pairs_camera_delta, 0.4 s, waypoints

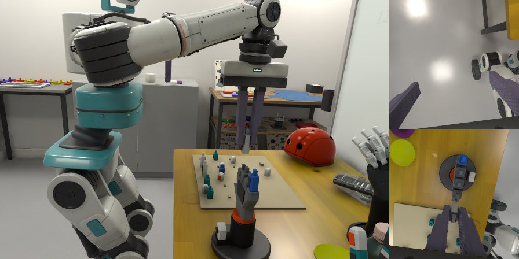R 114 20 614, -5 95 30, -100 -2 -9, 17. L -126 -250 1334, -5 96 29, 5 29 -95, 128. Base. Camera 432, 5 -96 -29

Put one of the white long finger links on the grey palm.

R: position x=+1 y=+22 z=-67 rotation rx=-0.7 ry=+0.5 rz=+0.1 grip=-17 | L: position x=+0 y=+0 z=+0 | base forward=+0 left=+0 turn_left=+0.0
